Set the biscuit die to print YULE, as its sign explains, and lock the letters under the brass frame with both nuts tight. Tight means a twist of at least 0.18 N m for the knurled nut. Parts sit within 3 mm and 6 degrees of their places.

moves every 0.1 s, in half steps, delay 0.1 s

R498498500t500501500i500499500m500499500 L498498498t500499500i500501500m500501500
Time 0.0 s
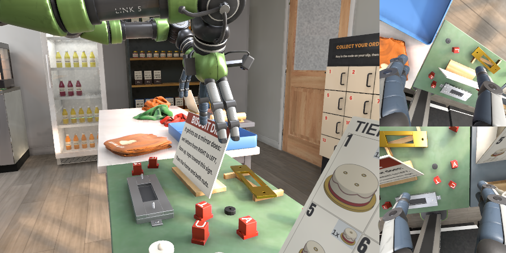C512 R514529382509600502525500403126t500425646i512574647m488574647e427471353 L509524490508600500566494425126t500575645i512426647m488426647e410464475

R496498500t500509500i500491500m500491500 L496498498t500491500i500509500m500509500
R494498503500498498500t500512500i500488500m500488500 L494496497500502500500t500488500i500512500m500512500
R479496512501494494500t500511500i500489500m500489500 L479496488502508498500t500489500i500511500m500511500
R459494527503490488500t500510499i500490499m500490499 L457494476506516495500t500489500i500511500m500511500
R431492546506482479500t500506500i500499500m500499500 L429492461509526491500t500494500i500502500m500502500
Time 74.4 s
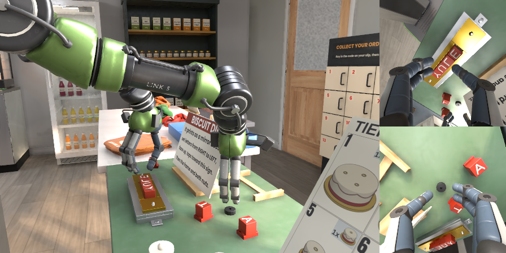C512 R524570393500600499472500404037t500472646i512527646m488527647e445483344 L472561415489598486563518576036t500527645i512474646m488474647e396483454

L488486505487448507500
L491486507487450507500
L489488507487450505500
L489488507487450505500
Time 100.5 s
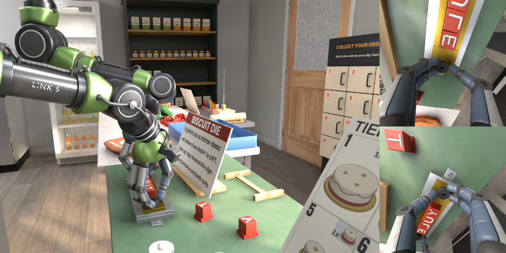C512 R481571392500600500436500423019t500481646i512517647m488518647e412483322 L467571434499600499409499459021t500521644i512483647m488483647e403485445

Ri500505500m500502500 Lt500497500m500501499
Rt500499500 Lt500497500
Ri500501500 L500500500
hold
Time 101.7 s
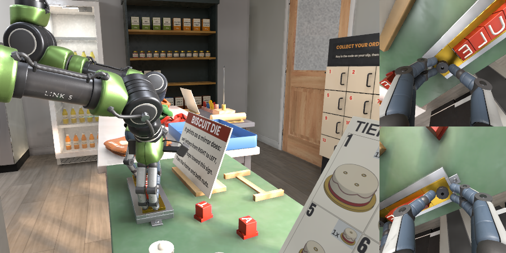C512 R480571391500600498499498400027t500478646i512522647m488522647e414484327 L468571434500600501457500410021t500520644i512481647m488483646e396484444

R500498502502352502500 L498498500500354500500
R498496500502352502500 L498498500500354498500
R498496498500352502500 L498498500500352498500
R498496498500360502500 L498498500500360498500
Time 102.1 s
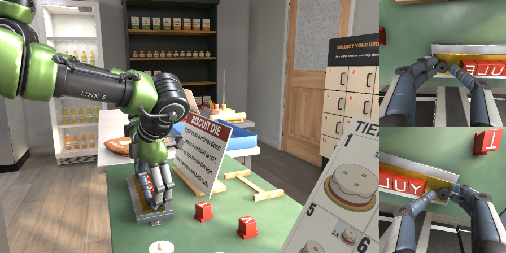C512 R481571392501600500570499429027t500478646i512522647m488522647e423485334 L468571434499600501532501405020t500519644i512481647m488483646e385482442

R498498500500376502500 L498498500500376498500t500498500
R498498500498394502500 L500498500500394496500
R498498500498410502500 L500498500500410496500
R498498500498434502500 L502498500500436496500t500497499m500499500
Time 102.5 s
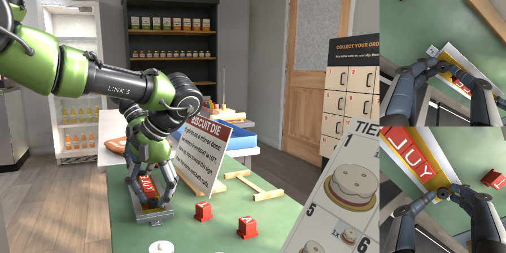C512 R481571391501600501599499486027t500478646i512522647m488522647e432485340 L468571434498600501583502445021t500520644i512481647m488483646e376479445

R498498500498460502500t500506500i500494500m500494500 L502498500500460496500t500502501i500505500m500504501
L500500498500484498500t500503501m500499500
R498500498500504500500t500506500i500494500m500494500 L498500498500504498500i500505500
R498500498500532500500t500500499i500494499m500494499 L498500498500532500500i500501500m500502500
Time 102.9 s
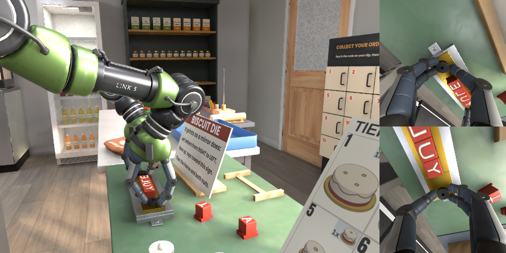C512 R480571392500600500600500509019t500481646i512517647m488518647e435484343 L468571434500600500593500464021t500521645i512484647m488483647e374478448

R500500498500560500500i500494499m500499499 L498500500500558500500t500496499i500503498m500505499
R500500500500580500500t500504499i500498499m500497499 L500500498500580500500t500492498i500506497m500508498
R498500500500602500500t500509498i500497499m500495498 L502498496500602498500t500491497i500507497m500508497
R498500500500622500500t500513496i500494497m500491497 L502498496498622498500t500494498i500504499m500505498
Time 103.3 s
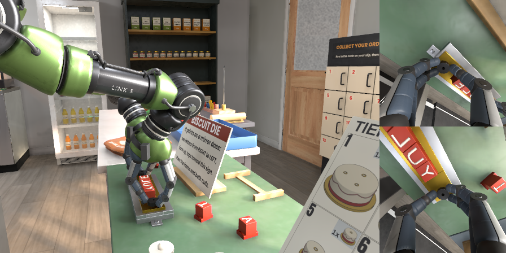C512 R481571392500600500598500480017t500481646i512515647m488517647e433485341 L467571434499600501579501439017t500520645i512487646m488486646e375478445

R498498500502636500500 L502496496498636498500t500494498i500505499
R500498500502644500500t500513495i500492497m500490497 L500496496498644498500
R500498500502646500500t500512496 L500496496498646500500t500493498i500506498m500506498
R500498498502646500500 L498498496498648500500i500507498m500507498
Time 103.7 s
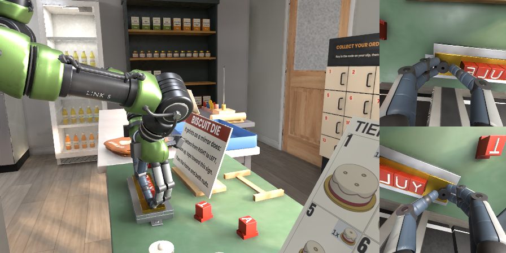C512 R481571392500600499561499421015t500483645i512515646m488517647e425485335 L468571434500600501521501402017t500519644i512486646m488486646e383481442

R498498498502646500500 L498498498498648502500t500492497i500508497m500509497
R498498498502646498500 L498498498498646502500
R498498498502634498500 L498496498498634502500
R498498498502618498500 L496496498500618502500i500508497
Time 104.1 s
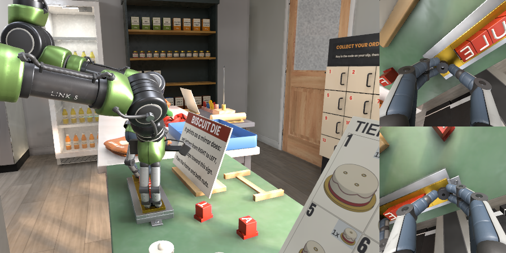C512 R481571392499600498488498401015t500483645i512514646m488516647e415485328 L468572434501600500447501416016t500519644i512486646m488486646e395484443

R496498500502602498500 L496496498500604502500t500492498
R496498502504574498500 L496498498500576502500
L496498498500546502500
R496498502502520498500
